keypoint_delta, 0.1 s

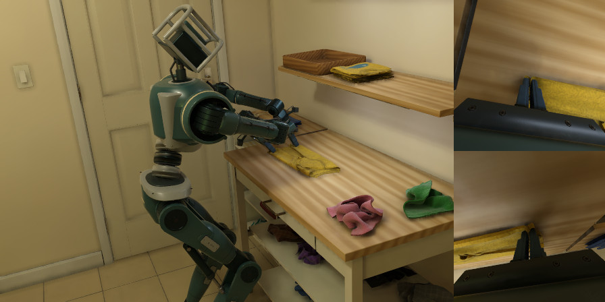R 136 725 2007, 56 80 21, -36 1 93, 4. L 249 725 2061, 40 90 15, 34 1 -94, 5. Base. Camera 1524, -3 33 94, 100 9 0

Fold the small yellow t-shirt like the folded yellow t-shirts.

R502501499497501502501501494 L501502499497500504501500495
